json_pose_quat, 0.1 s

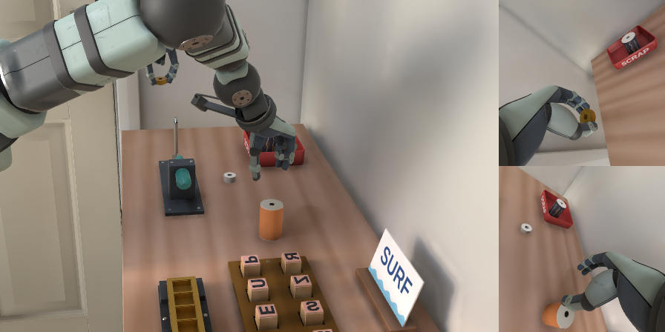R 522 -200 924, 1 0 -100, 97 25 0, 51, tips 13 7 104, 20 71 105, 5 71 105, -8 34 55. L 524 226 959, 0 0 -100, -100 -8 0, 23, tips 13 -21 105, 20 -55 105, 5 -57 105, -9 -36 47. Base. Camera -70 -1038 1415, 50 75 -43, 84 -54 3
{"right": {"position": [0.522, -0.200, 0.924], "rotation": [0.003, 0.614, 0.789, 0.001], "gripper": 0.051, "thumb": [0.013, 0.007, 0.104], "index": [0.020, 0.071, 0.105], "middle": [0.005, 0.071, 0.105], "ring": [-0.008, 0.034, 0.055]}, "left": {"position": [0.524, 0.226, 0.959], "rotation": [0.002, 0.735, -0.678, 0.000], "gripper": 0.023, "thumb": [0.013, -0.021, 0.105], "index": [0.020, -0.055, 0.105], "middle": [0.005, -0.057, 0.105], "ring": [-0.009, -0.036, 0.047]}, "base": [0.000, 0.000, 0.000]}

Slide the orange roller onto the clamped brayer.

{"right": {"position": [0.502, -0.229, 0.916], "rotation": [0.003, 0.620, 0.785, 0.000]}, "left": {"gripper": 0.007, "thumb": [0.014, -0.035, 0.101], "index": [0.019, -0.050, 0.103], "middle": [0.005, -0.048, 0.102]}}
